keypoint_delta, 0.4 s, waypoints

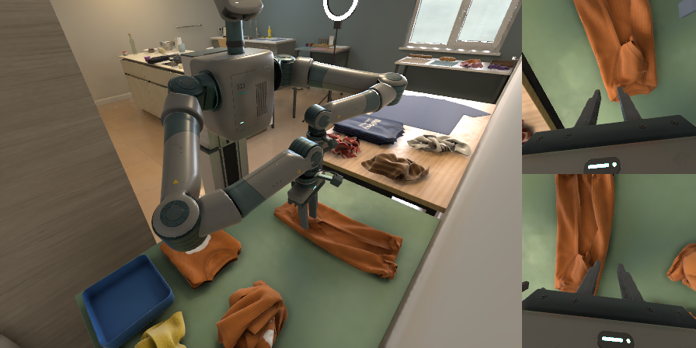R 133 567 549, 12 99 7, -64 13 -76, 40. L 185 568 769, 2 100 1, -79 3 -61, 40. Base. Camera 699, -2 57 82, 100 4 0

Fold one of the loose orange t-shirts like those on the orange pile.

R483499512485504500486499498 L518500518494498497495502495 B500500500
